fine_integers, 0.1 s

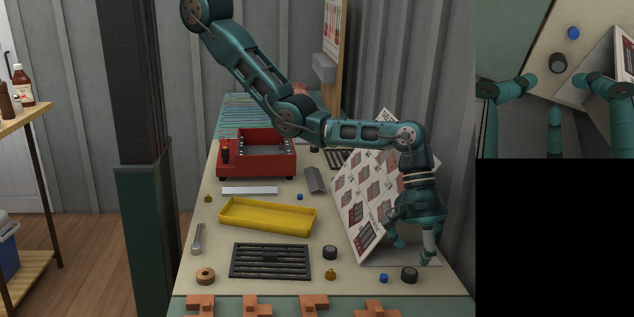R 547 -316 92, 13 14 -98, -4 99 14, 52, tips 0 -34 153, 29 17 152, -30 17 152. Base. Camera 221 -1084 627, -6 92 -39, 100 6 -3
54661,-31613,9168,-425,29993,2136,5159,0,-3413,15256,2946,1701,15208,-2956,1706,15209,0,0,0

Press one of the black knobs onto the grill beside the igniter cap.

54556,-30919,6575,-434,29859,2246,5173,0,-3435,15253,2981,1659,15203,-2992,1665,15204,3,0,-2
